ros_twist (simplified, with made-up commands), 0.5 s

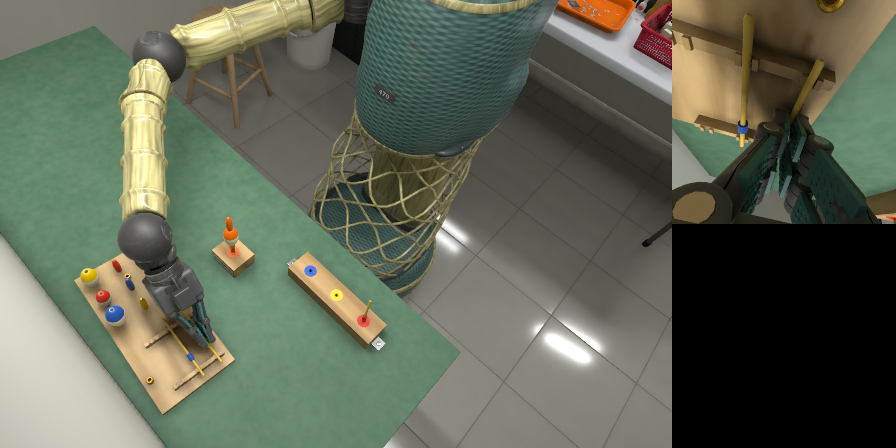R 868 110 839, 6 58 -81, -100 9 0, 4. Base. Camera 1005 439 1735, -48 -30 -82, -67 73 13

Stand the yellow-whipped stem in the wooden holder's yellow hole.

twist: {linear: {x: -0.006, y: 0.002, z: 0.042}, angular: {x: -0.04, y: -0.02, z: 0.02}}
gripper: {position: 0.000}
cmd_vel: {linear: {x: 0.000, y: 0.000}, angular: {z: 0.000}}
